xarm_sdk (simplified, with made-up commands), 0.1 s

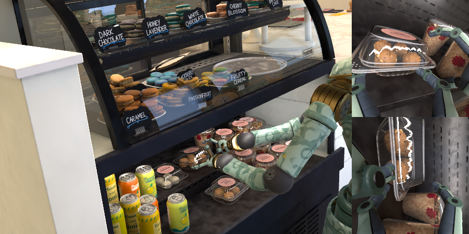R 577 194 643, 88 34 -35, 36 2 93, 62, tips 0 -36 96, 0 37 96. L 549 235 632, 89 -34 -29, -28 -93 24, 65, tips 0 13 95, 0 -63 87. Camera -503 1288 1342, 71 -62 -33, -68 -72 -10
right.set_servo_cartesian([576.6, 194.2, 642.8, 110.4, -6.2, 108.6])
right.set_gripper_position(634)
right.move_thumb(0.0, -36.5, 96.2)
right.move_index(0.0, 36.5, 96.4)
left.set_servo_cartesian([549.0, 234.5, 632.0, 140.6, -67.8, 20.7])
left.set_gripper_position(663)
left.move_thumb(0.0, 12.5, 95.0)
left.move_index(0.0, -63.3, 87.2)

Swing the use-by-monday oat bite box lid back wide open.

right.set_servo_cartesian([572.7, 205.2, 647.3, 109.6, -8.6, 109.1])
right.set_gripper_position(597)
right.move_thumb(0.0, -32.7, 96.4)
right.move_index(0.0, 36.2, 96.5)
left.set_servo_cartesian([551.3, 222.5, 633.6, 134.9, -65.9, 25.9])
left.set_gripper_position(510)
left.move_thumb(0.0, 12.0, 94.9)
left.move_index(0.0, -5.9, 94.4)
